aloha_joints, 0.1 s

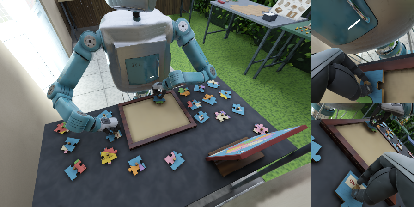R joints 39 48 -29 102 91 -91 -70, 419 -244 31, 0 0 -100, -23 97 0, 6, tips 15 32 124, 16 61 126, 6 44 74. L joints 49 29 -58 124 87 -95 -57, 266 59 49, -1 -1 -100, 77 64 -1, 2, tips 15 -33 125, 16 -56 126, 6 -44 68. Torso joints 257. Base. Camera 848 -146 677, -64 20 -75, 30 95 -1
[0.852, 0.497, -1.018, 2.162, 1.514, -1.649, -1.000, 0.02, 0.015, -0.033, 0.125, 0.016, -0.056, 0.126, 0.006, -0.044, 0.068, 0.674, 0.830, -0.509, 1.772, 1.583, -1.594, -1.218, 0.06, 0.015, 0.032, 0.124, 0.016, 0.061, 0.126, 0.006, 0.044, 0.074, 0.257, 0.000, 0.000, 0.000]

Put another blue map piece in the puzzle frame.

[0.842, 0.500, -1.025, 2.152, 1.501, -1.642, -1.016, 0.00, 0.015, -0.038, 0.123, 0.017, -0.052, 0.125, 0.006, -0.044, 0.069, 0.671, 0.828, -0.512, 1.764, 1.577, -1.590, -1.227, 0.00, 0.015, 0.036, 0.124, 0.017, 0.055, 0.126, 0.006, 0.044, 0.075, 0.257, 0.000, 0.000, 0.000]
